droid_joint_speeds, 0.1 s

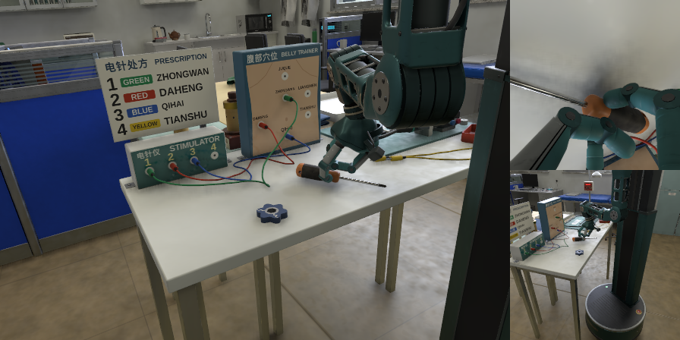R joints 80 -9 106 -16 -104 -69, 145 -249 10, 38 -9 -92, 89 -23 39, 29, tips 0 30 104, 17 10 140, -18 10 141. Torso joints 759. Base. Camera 231 481 348, 11 -92 -39, -99 -8 -7

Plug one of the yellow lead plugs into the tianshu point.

[-0.05, 0.01, 0.01, -0.10, 0.18, -0.73, 0.90, 0.000, 0.000, 0.000, 0.000, 0.000, 0.000, 0.000, 0.000, 0.000, 0.000, 0.000, 0.000, 0.00]
